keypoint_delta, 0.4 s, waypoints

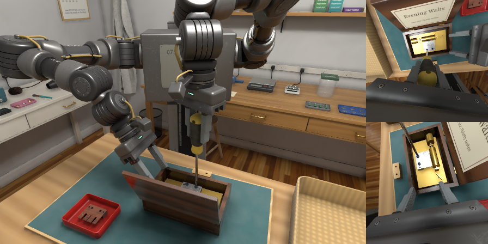R -74 406 480, 53 82 -22, -38 0 -92, 59. L 32 270 452, 0 100 0, -70 0 71, 33. Camera 488, 0 47 88, 100 1 0

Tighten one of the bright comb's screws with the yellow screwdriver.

R500503499501501505498502497 L502509497530500483469501519
